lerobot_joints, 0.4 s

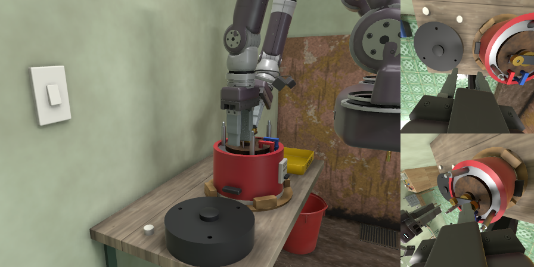R joints -3 32 17 118 77 41 -69, 381 -28 200, 0 63 -77, 0 -77 -63, 0. L joints -7 16 20 126 -2 17 2, 342 156 206, 1 1 -100, -12 -99 -1, 44. Torso joints 811. Base. Camera 59 804 402, 50 -83 -25, -86 -51 -3
{"right_j1.pos": -3.4, "right_j2.pos": 31.9, "right_j3.pos": 16.6, "right_j4.pos": 118.1, "right_j5.pos": 76.9, "right_j6.pos": 40.5, "right_j7.pos": -68.7, "right_grip.pos": 0, "left_j1.pos": -7.1, "left_j2.pos": 15.7, "left_j3.pos": 19.9, "left_j4.pos": 126.4, "left_j5.pos": -1.9, "left_j6.pos": 17.1, "left_j7.pos": 2.1, "left_grip.pos": 46, "t1.pos": 811.0, "forward.pos": 0.0, "left.pos": 0.0, "turn_left.pos": 0.0}

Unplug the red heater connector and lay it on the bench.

{"right_j1.pos": -3.7, "right_j2.pos": 32.3, "right_j3.pos": 16.6, "right_j4.pos": 117.9, "right_j5.pos": 76.8, "right_j6.pos": 40.1, "right_j7.pos": -68.3, "right_grip.pos": 0, "left_j1.pos": -25.6, "left_j2.pos": 12.6, "left_j3.pos": 16.3, "left_j4.pos": 124.9, "left_j5.pos": 0.5, "left_j6.pos": 25.4, "left_j7.pos": 23.3, "left_grip.pos": 34, "t1.pos": 810.6, "forward.pos": -0.1, "left.pos": 0.1, "turn_left.pos": 0.0}
